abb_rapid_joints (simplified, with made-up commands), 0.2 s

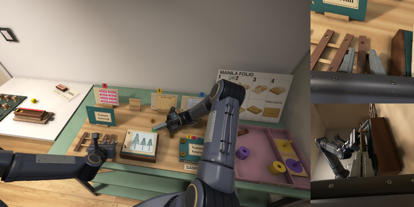R joints 35 56 -2 88 52 91 115, 448 -213 85, 4 100 -4, 5 -4 -100, 1. L joints 12 56 31 126 22 -50 120, 489 21 48, 72 -33 -61, -42 -91 0, 28. Torso joints 496. Base. Camera 48 -34 712, 64 -29 -71, -41 -91 0
T_ROB_R: MoveAbsJ [34.7,56.1,-1.7,87.7,51.7,90.5,115.2], v10, fine, tool0;
T_ROB_R: g_MoveTo 1.2;
T_ROB_L: MoveAbsJ [11.5,56.4,31.3,126.5,22.0,-49.9,120.2], v10, fine, tool0;
T_ROB_L: g_MoveTo 28.0;
Set_torso [496.3];
Set_base [0.0,0.0,0.0];

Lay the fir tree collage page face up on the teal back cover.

T_ROB_R: MoveAbsJ [34.5,54.5,-1.5,89.0,50.4,87.0,108.8], v40, fine, tool0;
T_ROB_R: g_MoveTo 0.1;
T_ROB_L: MoveAbsJ [11.8,57.3,31.0,126.3,21.1,-50.4,120.4], v30, fine, tool0;
Set_base [0.0,-0.1,0.0];
